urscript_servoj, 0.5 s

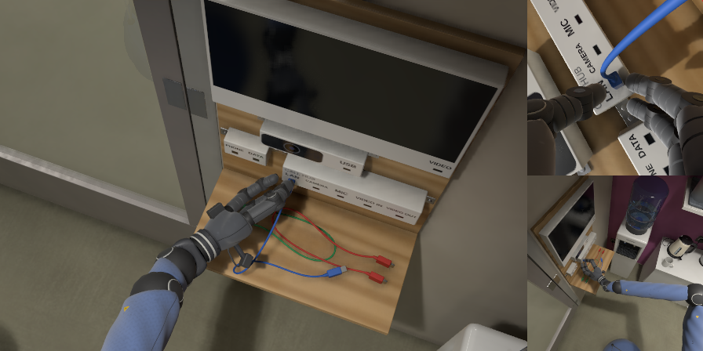R joints 127 3 -123 102 -10 -42 -2, 885 351 174, 78 61 -13, -44 39 -81, 21, tips 0 -21 176, 15 21 178, -15 25 179. Torso joints 383. Base. Camera 804 -200 1398, 4 43 -90, 100 -8 1
servoj([2.2171, 0.0596, -2.1475, 1.7735, -0.1692, -0.7363, -0.0338])
rq_move(219)
set_thumb([0.000, -0.021, 0.176])
set_index([0.015, 0.021, 0.178])
set_middle([-0.015, 0.025, 0.179])
set_torso([0.383])
set_base([0.000, 0.000, 0.0000])

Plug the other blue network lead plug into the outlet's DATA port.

servoj([2.2413, 0.1258, -2.0273, 1.8837, -0.3987, -0.8163, 0.2278])
rq_move(221)
set_index([0.015, 0.020, 0.178])
set_middle([-0.015, 0.021, 0.179])
set_base([0.000, 0.000, -0.0004])
